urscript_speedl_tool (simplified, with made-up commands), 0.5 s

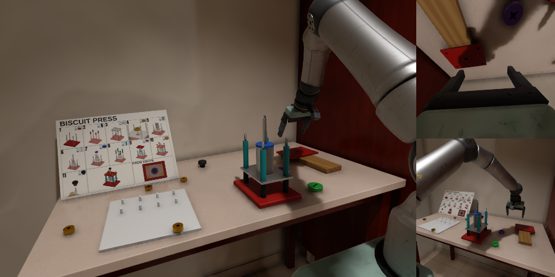R 335 240 985, -14 88 45, -95 0 -30, 100. Base. Camera 387, -1 24 97, 100 6 0

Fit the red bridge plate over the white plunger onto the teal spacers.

speedl(in_tool([-0.119, -0.098, 0.170, -0.08, -0.41, -0.11]), a=5)
rq_move(23)
set_base([0.000, 0.000, 0.000])
